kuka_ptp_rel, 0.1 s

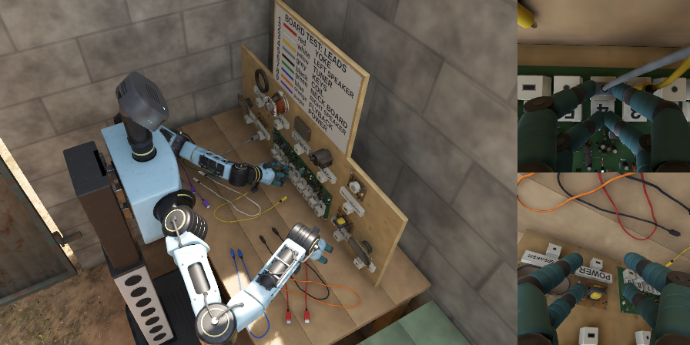R joints 115 104 -113 127 90 -67 -97, 418 -359 198, 41 24 -88, -50 86 0, 40, tips 18 -28 131, 19 28 131, -19 28 131, -19 -28 131. L joints 28 20 -64 102 -27 -71 -16, 552 42 79, 90 3 -44, -3 100 0, 10, tips 18 13 130, 19 -13 130, -19 -3 130, -19 6 130. Torso joints 707. Base. Camera -48 -882 1318, 31 59 -75, 88 -47 0

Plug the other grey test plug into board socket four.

R: PTP_REL {A1 -0.25, A2 -0.74, A3 -0.20, A4 0.48, A5 -0.73, A6 0.34, A7 1.51}
R: GRIP(43.9)
L: PTP_REL {A1 -0.18, A2 0.11, A3 -0.08, A4 0.21, A5 -0.15, A6 -0.09, A7 0.09}
L: GRIP(0.0)
L: SET_thumb({thumb_x 0.0, thumb_y 12.5, thumb_z 6.5})
L: SET_index({index_x 0.0, index_y -18.5, index_z 12.5})
L: SET_middle({middle_x 0.0, middle_y -18.5, middle_z 13.8})
L: SET_ring({ring_x 0.0, ring_y 17.9, ring_z 13.3})
